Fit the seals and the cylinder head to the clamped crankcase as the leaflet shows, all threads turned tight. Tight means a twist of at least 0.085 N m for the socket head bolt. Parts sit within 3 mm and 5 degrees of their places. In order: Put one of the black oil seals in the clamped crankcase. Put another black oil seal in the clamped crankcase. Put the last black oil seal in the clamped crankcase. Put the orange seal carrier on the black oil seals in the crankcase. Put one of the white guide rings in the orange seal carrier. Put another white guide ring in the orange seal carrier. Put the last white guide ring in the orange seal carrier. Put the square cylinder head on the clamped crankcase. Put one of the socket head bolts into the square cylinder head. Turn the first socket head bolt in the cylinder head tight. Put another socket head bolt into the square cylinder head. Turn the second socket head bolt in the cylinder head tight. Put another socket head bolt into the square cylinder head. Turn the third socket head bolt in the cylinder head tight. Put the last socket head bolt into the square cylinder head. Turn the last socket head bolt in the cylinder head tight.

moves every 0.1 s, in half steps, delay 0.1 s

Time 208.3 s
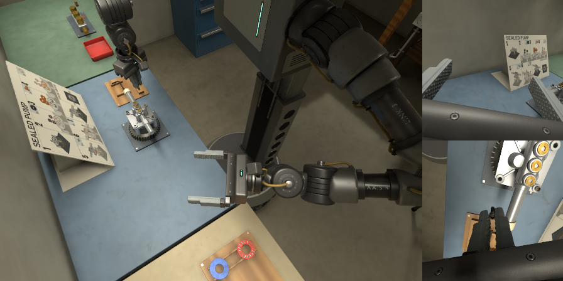C558 R435674420500600500456500410009e417574469 L490641315401507508508505600111e617615298

R514544466500426500500
R509544481497450499500
R505536491497472499500
R500522500
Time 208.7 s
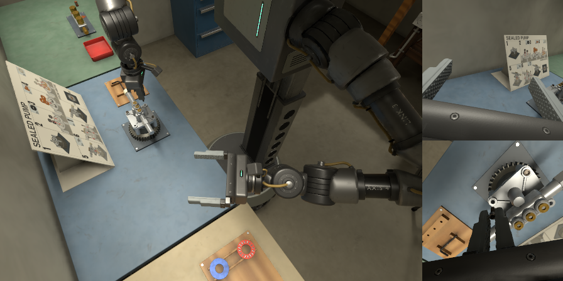C558 R438682412500600500508500400009e419580459 L490642315401507508508505600111e617615298

hold
hold
hold
hold
R501500502
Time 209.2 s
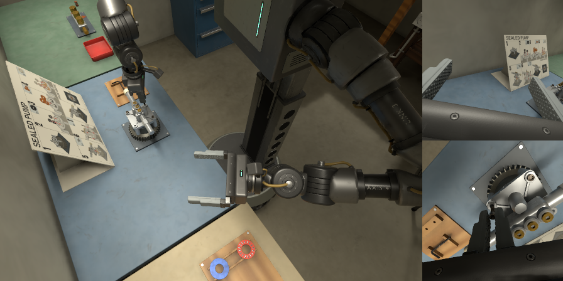C558 R438684412500600500510500401009e419580459 L490641315401507508508505600111e617615298

R502502504
R502506504
R501510502
R500512500
